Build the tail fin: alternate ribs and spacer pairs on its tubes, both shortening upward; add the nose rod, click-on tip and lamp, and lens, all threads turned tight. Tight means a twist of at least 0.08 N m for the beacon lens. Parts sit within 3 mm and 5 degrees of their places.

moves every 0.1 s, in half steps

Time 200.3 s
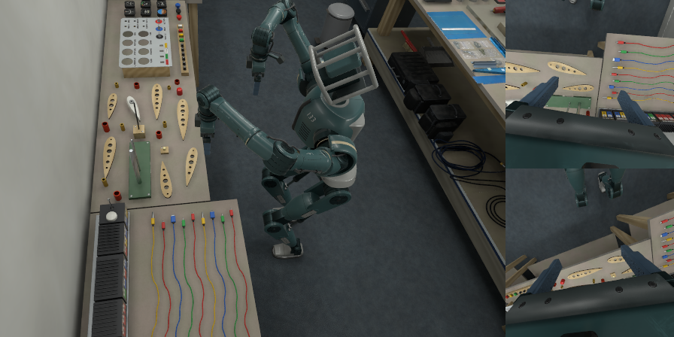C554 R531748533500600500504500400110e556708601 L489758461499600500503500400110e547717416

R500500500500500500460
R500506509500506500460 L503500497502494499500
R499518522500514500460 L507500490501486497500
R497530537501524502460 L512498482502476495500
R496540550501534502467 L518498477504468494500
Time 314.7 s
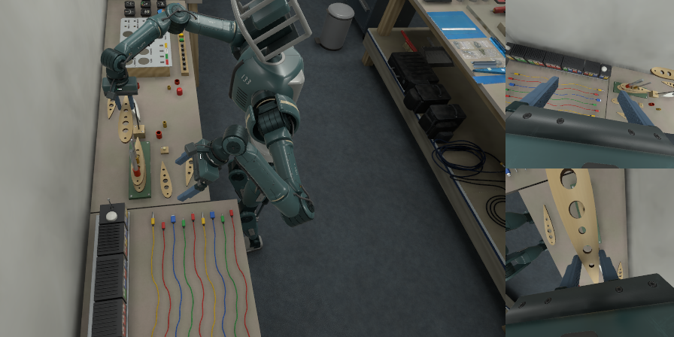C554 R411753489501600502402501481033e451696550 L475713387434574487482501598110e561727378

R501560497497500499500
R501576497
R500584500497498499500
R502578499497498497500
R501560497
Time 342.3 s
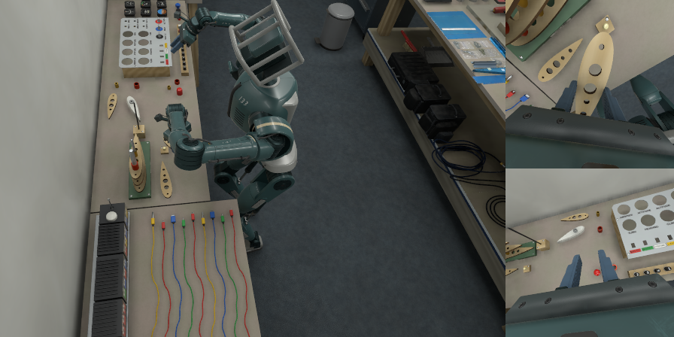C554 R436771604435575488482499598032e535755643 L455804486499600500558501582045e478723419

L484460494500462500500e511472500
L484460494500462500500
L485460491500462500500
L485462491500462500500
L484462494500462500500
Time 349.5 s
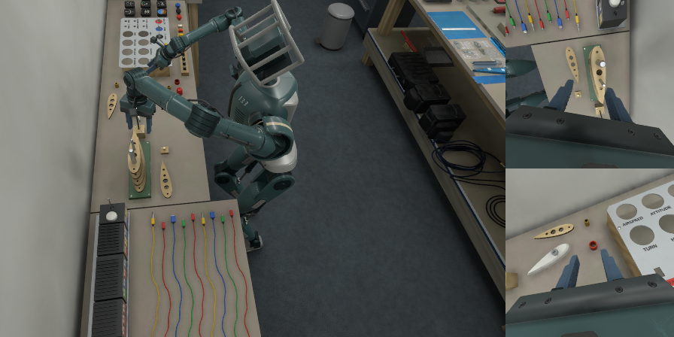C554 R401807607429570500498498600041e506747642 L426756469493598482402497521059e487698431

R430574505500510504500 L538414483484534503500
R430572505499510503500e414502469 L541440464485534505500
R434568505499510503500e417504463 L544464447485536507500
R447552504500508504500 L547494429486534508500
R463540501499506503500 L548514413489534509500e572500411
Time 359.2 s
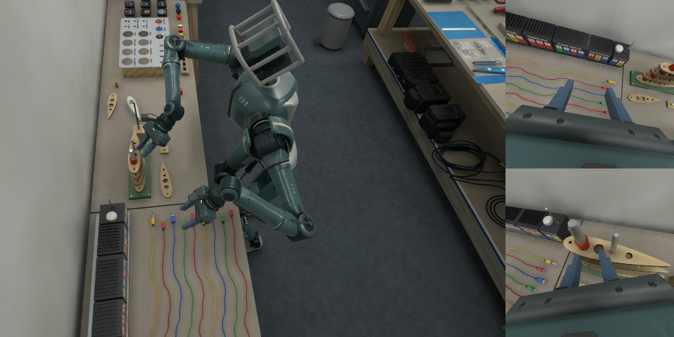C554 R423793471441568456440498580033e446739566 L474771386434574488482500598059e573772386

R555530594500518500500e502506554
R552530597502520499500e502512558
R544528603501520497500e507518560
R527524609499520498500e513516573
R507520613500520500500e520508583
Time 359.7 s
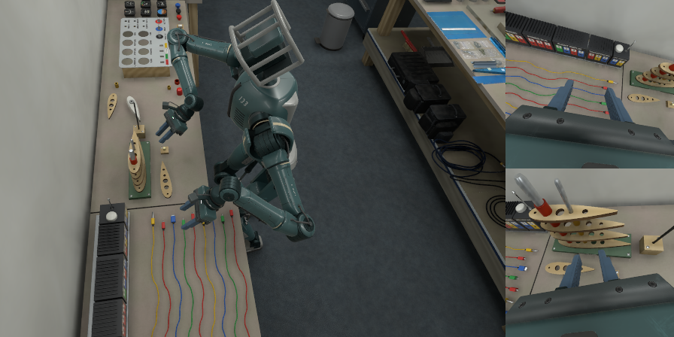C554 R435800497434567466454499589033e448742583 L474771386434574488482500598059e573773386

R487512613502520499500e529502588
R470506610502520499500e537500597
R460502610502518499500e548496597
R458502607500518500500e554492596
R456500607500518500500e562496589
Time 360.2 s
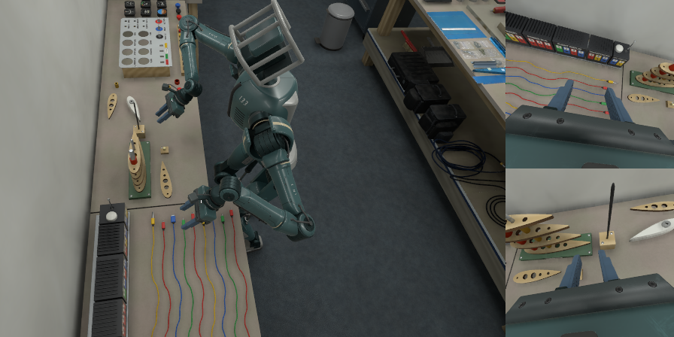C554 R428801526430568478470499595033e459742609 L474771387434574488482500598059e573772387

R457502605500518500500e564500579
R454500608500518500500
R456500607502518499500
R457500605502518499500
R453498606501518502500
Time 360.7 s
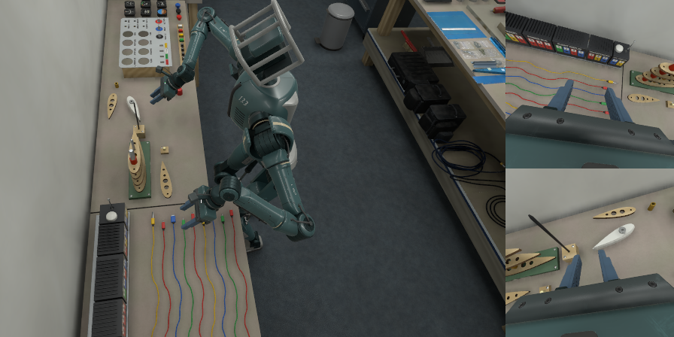C554 R417802554427568490486499599033e477743628 L474771387434574488482500598059e573772386

R454500608500518500500e562502540
R454504604500518500500e547500527
R445510597500518500500
R437520590500518500500
R426528579500518500500
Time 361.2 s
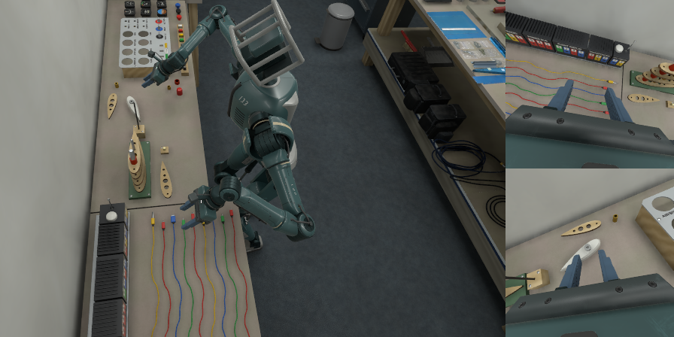C554 R402804581427568502502499600033e488744635 L474771386434574488482500598059e573772387

R418536567500520500500
R413542555501518502500e445498465
R413546546501518502500e438502460
R412546544500518500500
R412550544500518500500
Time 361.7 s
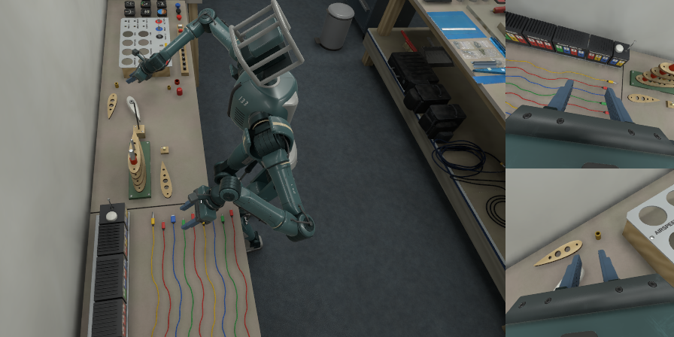C554 R380815597428568515519499598033e474745626 L474771386434574488482500598059e573772386

R411548542500518500500
R416546538500516500500
R431538531500514500500
R451528522500510500500
R474512510
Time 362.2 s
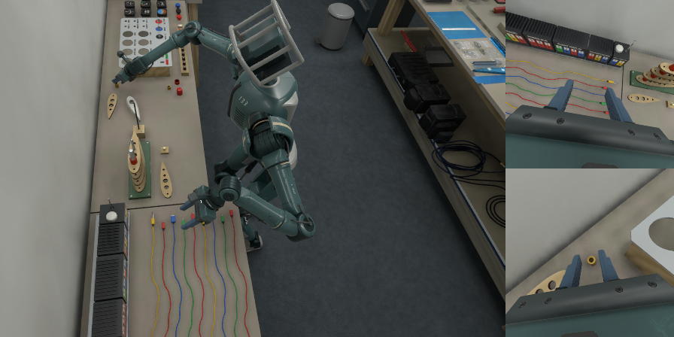C554 R360826607431569524533499595033e461753612 L474771386434574488482500598059e573772386

hold
hold
R502502499
hold
hold
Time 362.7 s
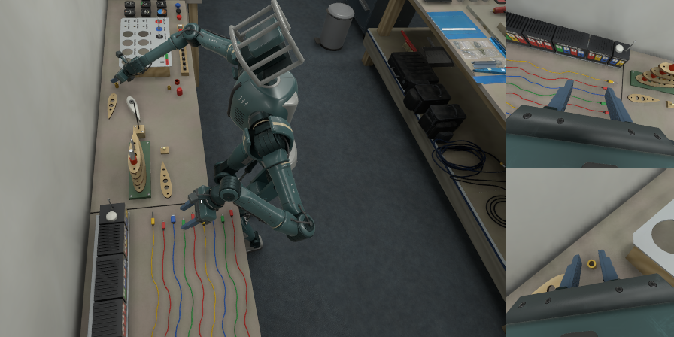C554 R359826607431568524533499594033e460753611 L474771386434574488482500598059e573772386

R500520500e493504490
R500538500
R499540498
R499532498
R500524500
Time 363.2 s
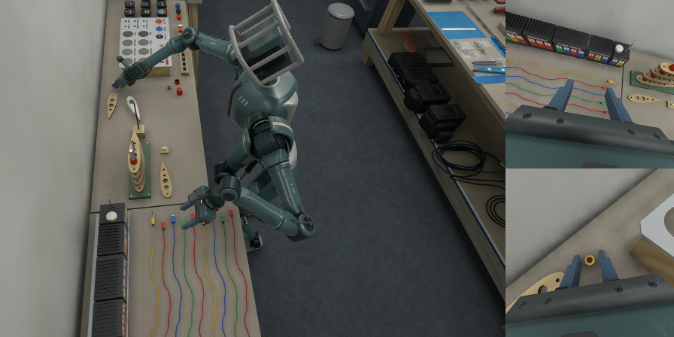C554 R359834607431568524533499594033e459757607 L474771387434574488482500598059e573772386

R502518499
R500510500
hold
hold
R502500499500500500477
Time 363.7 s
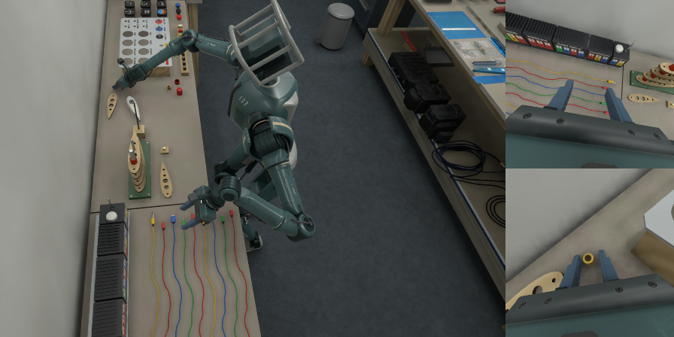C554 R359836607431568525533499594033e458759607 L474771386434574488482500598059e573772386

hold
R500502500
hold
hold
hold
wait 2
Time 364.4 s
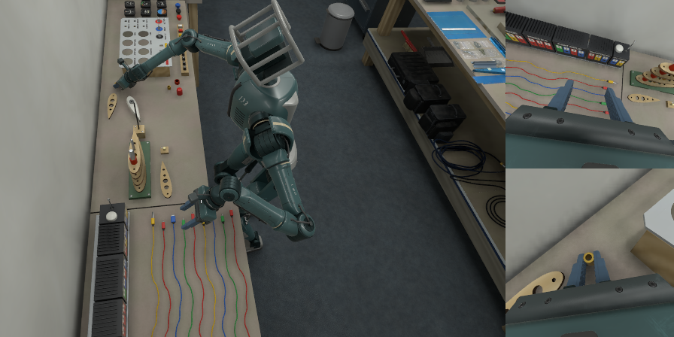C554 R359836607431568525533499594016e458759607 L474771386434574488482500598059e573772386

R501480493500498500500
R507456481500496500500
R517440455500488500500
R528442426500478500500e516454530
R534444410500472500500
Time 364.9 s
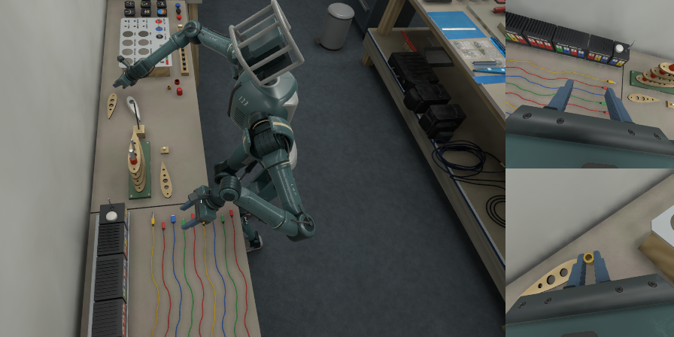C554 R364824595429568516522499598016e461751612 L474771387434574488482500598059e573772386

R535444407500472500500
R536444405500472500500
R537442402500470500500
R538444404500470500500e503464503
R536444405499472498500e502462499
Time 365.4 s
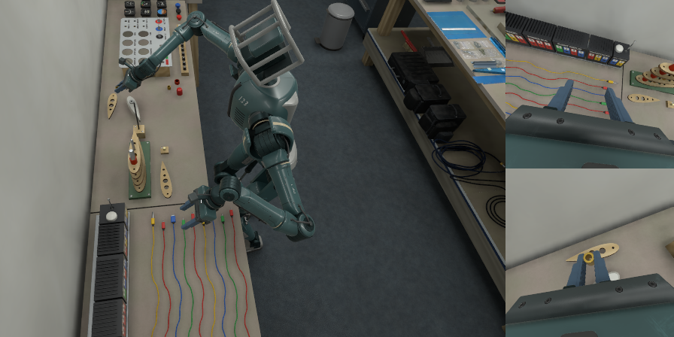C554 R374809570427568497495499600016e465743617 L474770387434574488482500598059e573772386

R535444403499472498500
R536444405500470500500
R537444407500470500500
R540444403500472500500e490468483
R540444403500472500500e488466477
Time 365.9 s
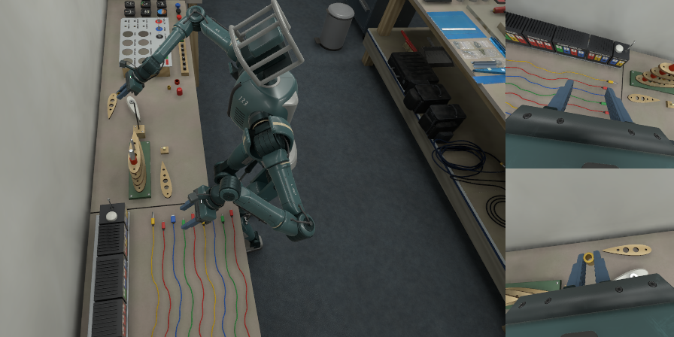C554 R384794544430568478469499595016e464735614 L474770387434574488482500598059e573772386

R538444404500472500500e489464476
R539444406499470498500
R540442403499470498500
R540446403500472500500
R541450401500474500500e483466457
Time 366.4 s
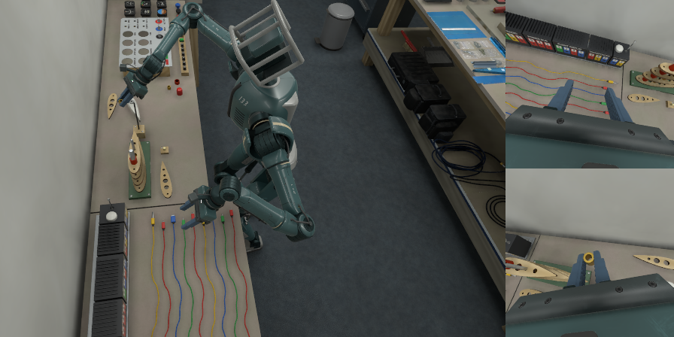C554 R395779518439569461445499584016e460727607 L474770387434574488482500598059e573772386

R541460401500478500500e480470450
R544470397500482500500e477474440
R545486394500488500500e474480428
R543496395498492501500e474488422
R543508395e474496417
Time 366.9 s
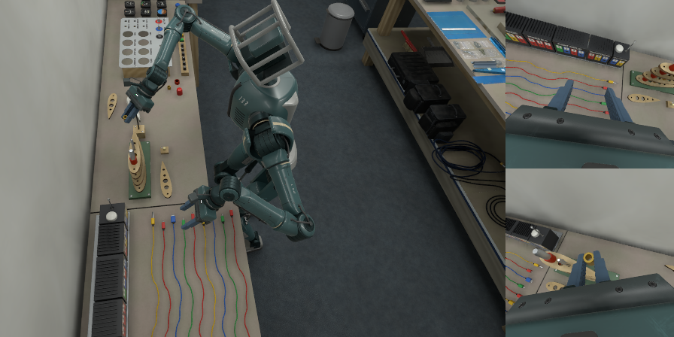C554 R406774491444568453435499576016e454720589 L474770386434574488482500598059e573772386

R542514402e478502411
R534512419e485502428
R525510443
R512504473
R504500489
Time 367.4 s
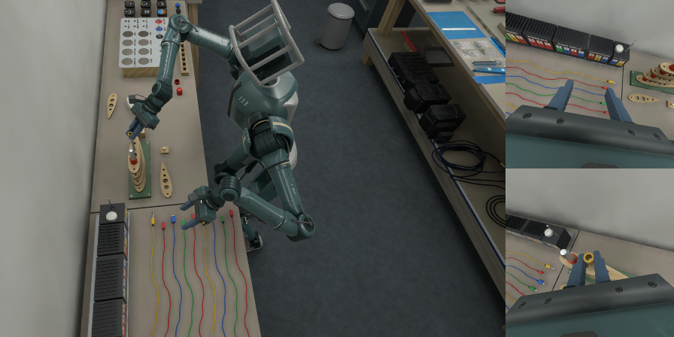C554 R412777475444568453435499576016e450721573 L474771386434574488482500598059e573772386

hold
hold
R501510502
R501518502
R498524501
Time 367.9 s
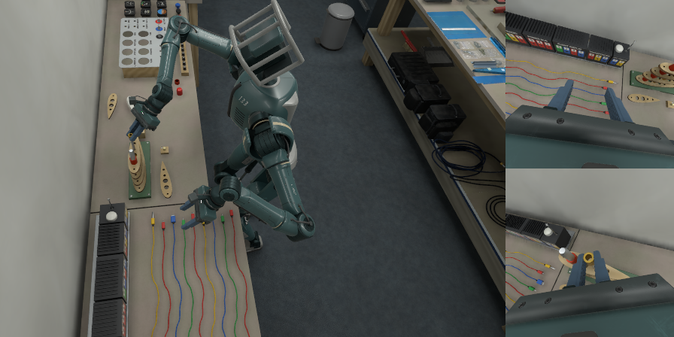C554 R413779475444568453435499576016e450722572 L474771387434574488482500598059e573772386

R497528499
R500540500
R500554500e492528497
R500560500e492530493
R500552500e493528494
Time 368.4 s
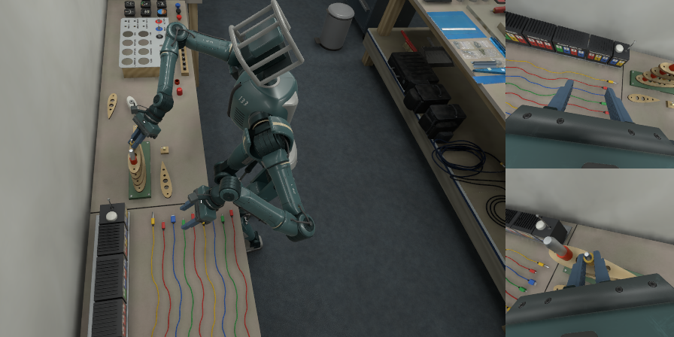C554 R412791475444568453435499576016e448729571 L474771386434574488482500598059e573772386

R501536502
R500520500
R500510500499500498500
hold
hold
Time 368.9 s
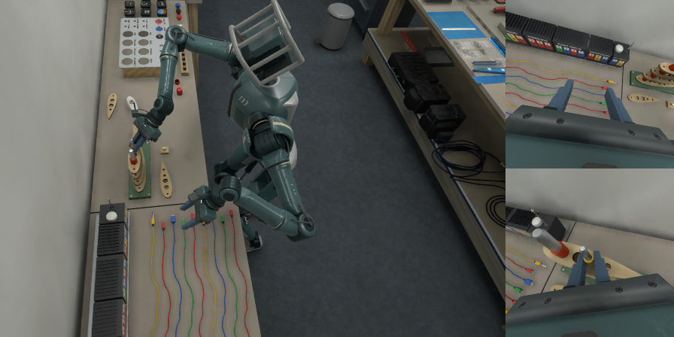C554 R412795475444568453435499576016e447732570 L474771387434574488482500598059e573772387

R502502499500500500516 L493510514498508496500
R503500503 L486522528499516492500
R510480513 L482534543497524488500
R517460532500502500500 L480542553497530484500e481470482
R521456565502506499500 L479546560497532484500e476466480
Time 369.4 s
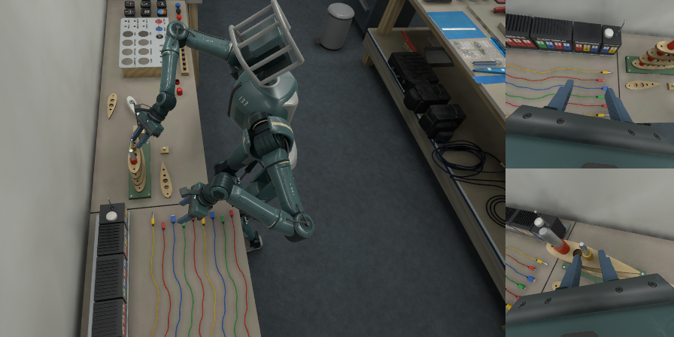C554 R415790480443568453436499577032e448730574 L470779396441580498501503600059e570767384

R519466597501510497500 L477546561497532484500e472452477
R519470610501512497500 L478546558497532484500e465434476
R518472613501514497500e539478597 L478546558497532484500e459428477
R518472613503514497500e546482598 L478546558497534484500e446432478
R516472613504514498500e553488599 L478546558497534484500
